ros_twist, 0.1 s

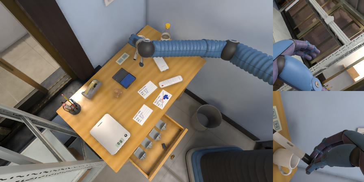R 658 -848 982, -33 -59 -73, 83 -55 7, 17, tips 14 26 145, 23 57 143, 6 58 142, -10 52 137. L 723 55 1136, 36 -92 17, -93 -36 4, 116, tips 15 27 139, 23 -111 142, 6 -111 142, -11 -111 137. Camera 698 -185 1788, 1 -38 -92, -100 8 -4

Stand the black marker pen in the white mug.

right_twist: {linear: {x: -0.014, y: -0.166, z: 0.038}, angular: {x: -0.57, y: 0.41, z: 0.10}}
right_gripper: {position: 0.003}
right_thumb: {thumb_x: 0.000, thumb_y: 0.000, thumb_z: 0.000}
right_index: {index_x: 0.000, index_y: 0.000, index_z: 0.000}
right_middle: {middle_x: 0.000, middle_y: 0.000, middle_z: 0.000}
right_ring: {ring_x: 0.000, ring_y: 0.000, ring_z: 0.000}
left_twist: {linear: {x: 0.000, y: 0.001, z: 0.000}, angular: {x: 0.00, y: 0.00, z: 0.00}}
left_gripper: {position: 0.116}
left_thumb: {thumb_x: 0.000, thumb_y: 0.000, thumb_z: 0.000}
left_index: {index_x: 0.000, index_y: 0.000, index_z: 0.000}
left_middle: {middle_x: 0.000, middle_y: 0.000, middle_z: 0.000}
left_ring: {ring_x: 0.000, ring_y: 0.000, ring_z: 0.000}
